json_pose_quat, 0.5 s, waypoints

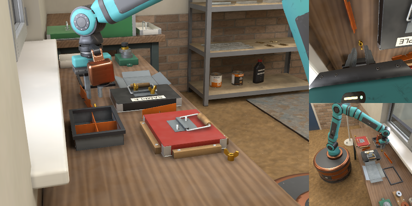R 526 -577 61, -1 1 -100, -97 25 1, 23. Camera 990 430 421, -53 -78 -34, -82 57 -1
{"arm": {"position": [0.526, -0.577, 0.061], "rotation": [0.001, 0.612, -0.791, -0.004], "gripper": 0.023}}

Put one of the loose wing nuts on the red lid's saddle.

{"arm": {"position": [0.526, -0.577, 0.029], "rotation": [0.000, 0.621, -0.784, -0.002]}}
